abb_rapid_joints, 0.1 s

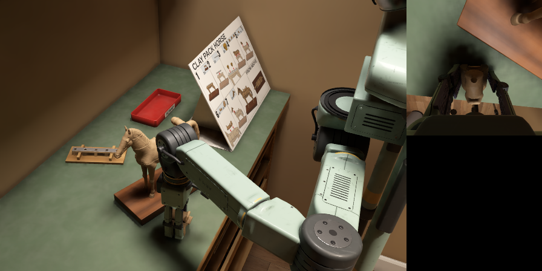R joints -99 95 85 127 83 91 144, 536 218 25, 0 0 -100, 13 -99 0, 55. Torso joints 607. Base. Camera 228 809 792, 31 -74 -60, -91 -41 2
MoveAbsJ [-99.2,95.4,85.2,127.4,82.7,90.7,143.9], vmax, fine, tool0;
g_MoveTo 55.1;
Set_torso [607.5];
Set_base [0.0,0.0,0.0];

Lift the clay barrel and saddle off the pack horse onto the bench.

MoveAbsJ [-99.1,95.0,86.0,127.6,83.6,90.2,143.7], vmax, fine, tool0;
g_MoveTo 46.9;
Set_base [-0.1,0.0,0.0];
